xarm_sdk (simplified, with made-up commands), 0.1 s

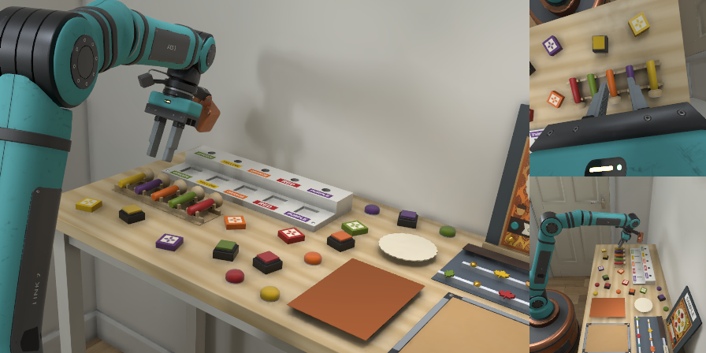R 693 260 901, -42 1 -91, 4 100 -1, 34. Base. Camera -275 -630 1380, 78 51 -37, 56 -83 5
arm.set_servo_cartesian([693.0, 260.2, 900.8, -179.5, -24.8, 177.3])
arm.set_gripper_position(263)
base.move(0.0, 0.0, 0.0)

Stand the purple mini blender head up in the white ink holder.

arm.set_servo_cartesian([701.3, 288.0, 864.6, -180.1, -26.9, 177.1])
